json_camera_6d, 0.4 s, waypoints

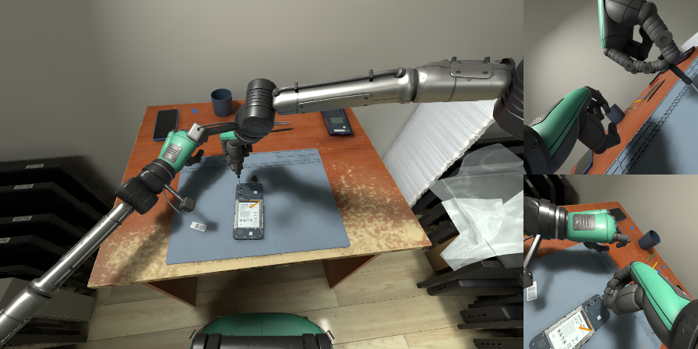R -63 -17 533, 3 74 68, -50 -57 65, 0, tips 16 37 124, 21 50 122, 4 48 119, -9 33 67, -19 34 62. L -159 -81 606, 24 -20 95, -37 89 28, 10, tips 17 -29 107, 18 -65 108, 7 -44 74, -10 -41 65, -21 -40 59. Base. Head 0 44. Camera 1259, 0 -60 -80
{"right": {"position": [-0.063, -0.017, 0.533], "rotation": [-0.865, 0.355, -0.355, -0.502, -0.575, 0.647], "gripper": 0.000, "thumb": [0.016, 0.037, 0.124], "index": [0.021, 0.050, 0.122], "middle": [0.004, 0.048, 0.119], "ring": [-0.009, 0.033, 0.067], "little": [-0.019, 0.034, 0.062]}, "left": {"position": [-0.159, -0.081, 0.606], "rotation": [0.897, 0.418, -0.141, -0.368, 0.885, 0.284], "gripper": 0.010, "thumb": [0.017, -0.029, 0.107], "index": [0.018, -0.065, 0.108], "middle": [0.007, -0.044, 0.074], "ring": [-0.010, -0.041, 0.065], "little": [-0.021, -0.040, 0.059]}, "base": [0.000, 0.000, 0.000], "head": [0.003, 0.766]}

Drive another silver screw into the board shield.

{"right": {"position": [-0.063, -0.019, 0.530], "rotation": [-0.846, 0.376, -0.378, -0.533, -0.552, 0.641], "gripper": 0.000, "thumb": [0.016, 0.044, 0.122], "index": [0.020, 0.047, 0.121], "middle": [0.005, 0.046, 0.118], "ring": [-0.009, 0.032, 0.068], "little": [-0.019, 0.033, 0.063]}, "left": {"position": [-0.159, -0.081, 0.606], "rotation": [0.898, 0.418, -0.141, -0.368, 0.886, 0.282], "gripper": 0.010, "thumb": [0.017, -0.029, 0.107], "index": [0.018, -0.065, 0.108], "middle": [0.007, -0.044, 0.074], "ring": [-0.010, -0.041, 0.065], "little": [-0.021, -0.040, 0.059]}, "base": [0.000, 0.000, 0.000], "head": [0.004, 0.766]}
